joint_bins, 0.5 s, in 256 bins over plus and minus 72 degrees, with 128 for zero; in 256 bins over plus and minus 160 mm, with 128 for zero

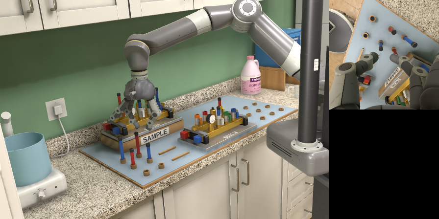R joints -37 41 48 79 -56 84 12, 313 583 1055, 3 4 -100, 63 77 5, 26, tips 0 -26 176, 30 122 159, 0 24 178, -30 124 157. Torso joints 751. Camera -887 789 1502, 92 -23 -31, -27 -96 -9

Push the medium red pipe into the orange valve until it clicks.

115 142 123 115 122 127 127 44 128 128 128 128 128 128 128 128 128 128 128 128 128
